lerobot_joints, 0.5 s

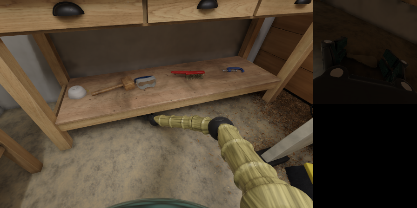R joints 66 15 75 61 -40 23 126, 998 98 27, 81 50 -30, 52 -85 1, 96. Torso joints 13. Base. Head -2 42. Camera 134 -3 868, 74 -3 -67, -4 -100 0
{"j1.pos": 65.5, "j2.pos": 15.3, "j3.pos": 74.8, "j4.pos": 61.4, "j5.pos": -39.9, "j6.pos": 22.8, "j7.pos": 125.5, "grip.pos": 85, "t1.pos": 12.5, "forward.pos": 0.0, "left.pos": 0.0, "turn_left.pos": 0.0, "pan.pos": -2.1, "tilt.pos": 42.1}

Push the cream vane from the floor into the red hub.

{"j1.pos": 65.6, "j2.pos": 15.3, "j3.pos": 74.7, "j4.pos": 61.5, "j5.pos": -39.5, "j6.pos": 22.8, "j7.pos": 125.4, "grip.pos": 76, "t1.pos": 12.5, "forward.pos": 0.0, "left.pos": 0.0, "turn_left.pos": 0.0, "pan.pos": -2.1, "tilt.pos": 42.1}
